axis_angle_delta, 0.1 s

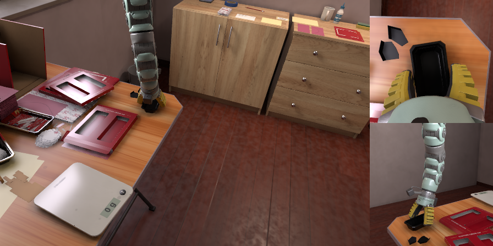R 161 -111 774, -22 -34 -92, -84 54 0, 65. Camera 489 740 1403, -39 -67 -63, -89 44 9

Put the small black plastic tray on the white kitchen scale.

position: 0.0 -0.1 0.0; rotation: -0.26 -0.83 -0.49 0.1; gripper: 5.5
